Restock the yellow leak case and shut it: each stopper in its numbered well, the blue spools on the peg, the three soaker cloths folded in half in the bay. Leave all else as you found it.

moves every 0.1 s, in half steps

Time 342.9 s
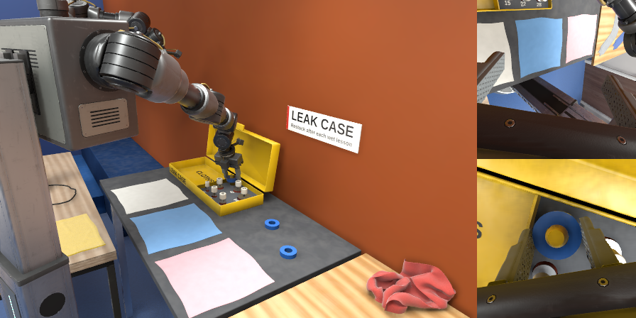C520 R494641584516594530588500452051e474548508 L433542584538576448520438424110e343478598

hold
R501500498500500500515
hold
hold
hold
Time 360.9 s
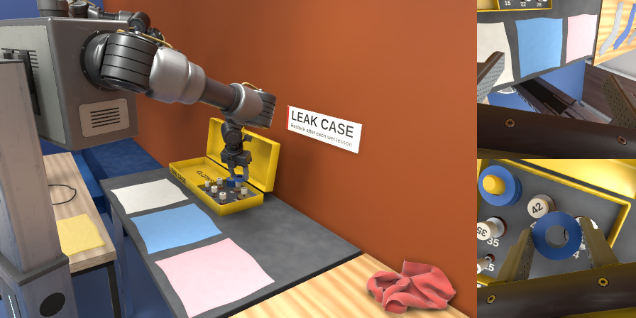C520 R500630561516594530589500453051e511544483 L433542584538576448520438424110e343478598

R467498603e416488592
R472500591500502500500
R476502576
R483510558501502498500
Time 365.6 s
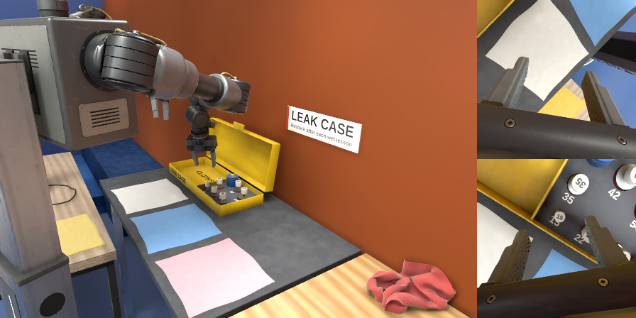C520 R465619565509597523598496479062e494539501 L420577586509593463459470414061e356484599

R447494464489474501500e492470516 L482558500518532497493e513530506
R447494464489474501500e488468518 L479556503517530498500e511532506
R447494464489474501500e486468520 L481556505517530498496e513532506
R447494464489472501500e483466520 L481556505518532500500e512532505
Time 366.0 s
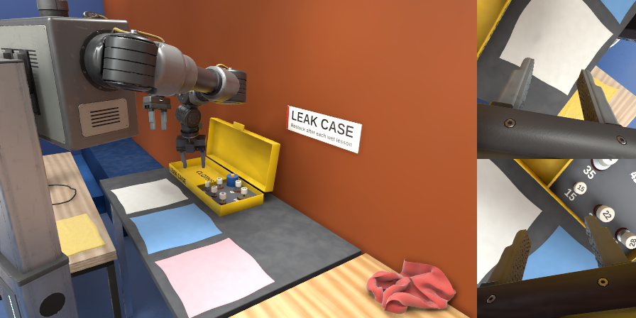C520 R456618559505598518600496495062e492532505 L417587586505596471443479420050e359490600

R448494462489472501500e479466522 L482556503520532498500e509534505
R448494462489472501500e477466522 L482556503520532498500e509536505
R448494462489474501500e476472519 L482556503517532498500
R447494464487472500500e469476521 L482558503517532498500
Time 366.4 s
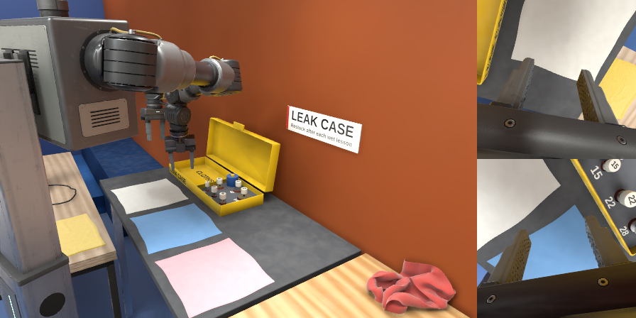C520 R444617551502599510599497517062e488526509 L413600587500599484425490435050e361497601

R450494464487474500500e469476521 L483554504517530498500e506536505
R453494466489474501500e470478517 L483552504517530498500e500542503
R457494467492476501500 L485548503515528497500e500538503
R462496474492480501500 L487542503513524497500e499538502
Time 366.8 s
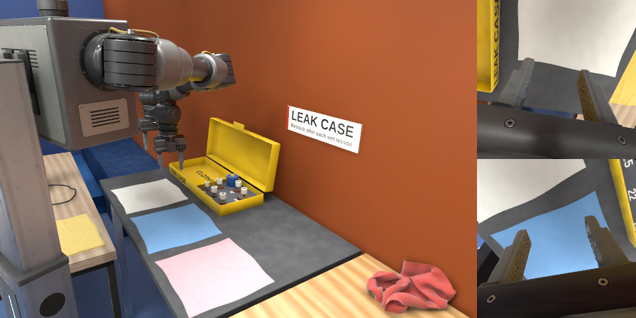C520 R435616544500600504594498534062e482522512 L410610588500600495413497451050e361504602

R469496477493484499500 L490532502511518499500e492540504
R477496484494488501500 L493524502508514499500
R483498486497492500500 L494518501506510499500
R492498494499496502500
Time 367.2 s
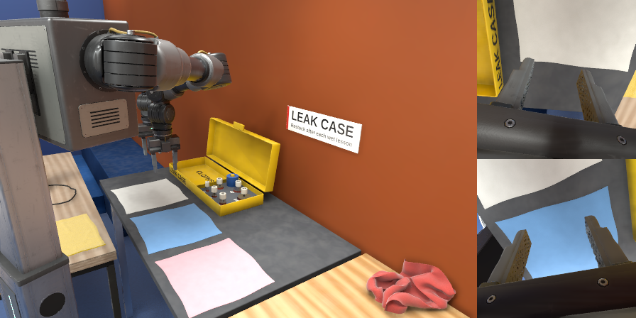C520 R431615541500600500591500541062e479522514 L408615588500600500409500459050e361510602

L500502500
hold
hold
hold
B500500505
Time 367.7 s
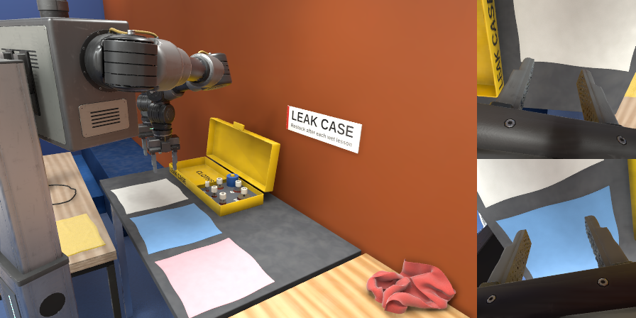C520 R431615541500600500591500541062e479522514 L408615588500600500409500459050e361510602

B500500519
L498500499 B500500535
R496500502 L494500500 B500500544
B500500538
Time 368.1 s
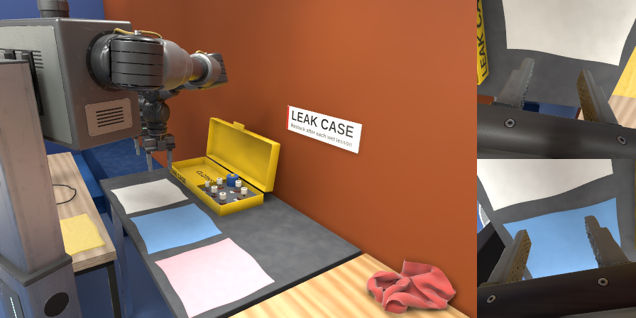C520 R424615544499600500588500548062e474522521 L398615590500600500413500452050e349510600

B500500521
hold
R510500496500500500500 L510498496
hold
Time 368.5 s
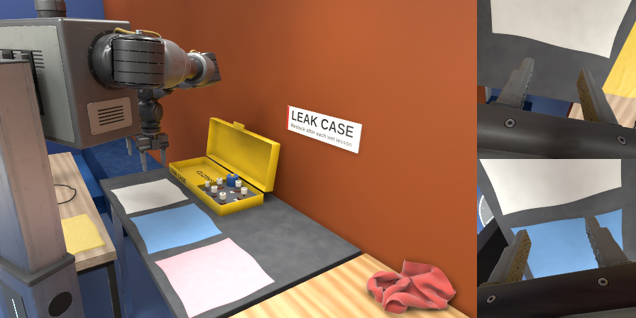C520 R420615546500600500586500552062e471522525 L392615590500600500414500448050e343510598

hold
hold
hold
L500500500
